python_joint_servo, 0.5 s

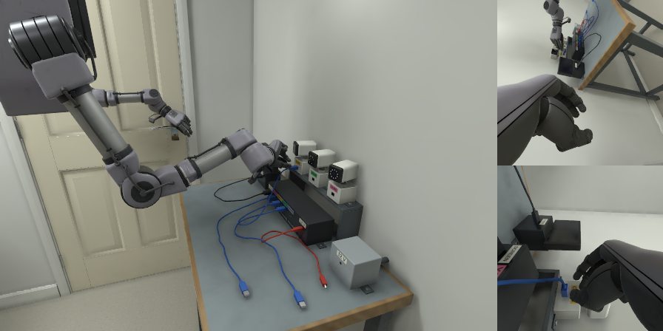R joints 15 6 94 53 -45 -101, 661 -210 167, 86 -5 -51, 23 93 30, 11, tips 15 34 124, 22 65 126, 5 54 124, -12 43 56, -28 40 51. L joints -7 59 104 97 -47 -93, 489 424 152, 58 0 -81, -19 97 -13, 29, tips 15 -25 124, 22 -69 125, 5 -69 125, -11 -40 66, -27 -38 59. Torso joints 726. Base. Camera 98 -920 514, 46 81 -37, 87 -49 0
right.servo_j([0.266, 0.104, 1.642, 0.918, -0.785, -1.761])
right.gripper.move(0.011)
right.move_thumb(0.015, 0.034, 0.124)
right.move_index(0.022, 0.065, 0.126)
right.move_middle(0.005, 0.054, 0.124)
right.move_ring(-0.012, 0.043, 0.056)
right.move_little(-0.028, 0.040, 0.051)
left.servo_j([-0.118, 1.029, 1.807, 1.691, -0.823, -1.624])
left.gripper.move(0.029)
left.move_thumb(0.015, -0.025, 0.124)
left.move_index(0.022, -0.069, 0.125)
left.move_middle(0.005, -0.069, 0.125)
left.move_ring(-0.011, -0.040, 0.066)
left.move_little(-0.027, -0.038, 0.059)
torso.move(0.726)
base.move(0.000, 0.000, 0.000)

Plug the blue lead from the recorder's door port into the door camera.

right.servo_j([0.026, 0.147, 1.919, 0.579, -0.713, -1.290])
right.gripper.move(0.027)
right.move_thumb(0.015, 0.026, 0.124)
right.move_index(0.022, 0.068, 0.126)
right.move_middle(0.005, 0.067, 0.125)
right.move_ring(-0.012, 0.041, 0.065)
right.move_little(-0.027, 0.038, 0.059)
left.servo_j([-0.117, 1.028, 1.807, 1.689, -0.824, -1.623])
left.move_index(0.023, -0.069, 0.125)
left.move_ring(-0.012, -0.041, 0.065)
